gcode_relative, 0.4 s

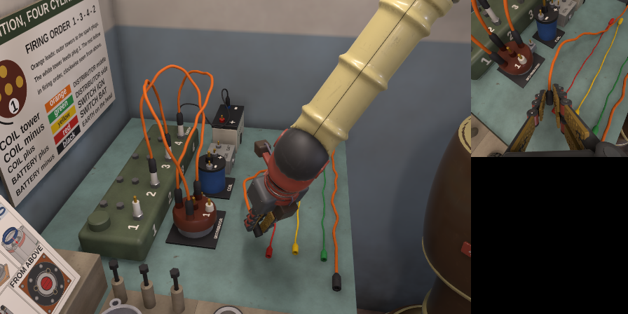R 526 -310 871, -10 -46 -88, -98 21 0, 16. Base. Camera 969 184 1471, -51 -65 -55, -78 62 0

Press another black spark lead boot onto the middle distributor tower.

G91 G1 X9.3 Y-45.6 Z31.6 A-18.3 B3.6 C16.4 S9.8
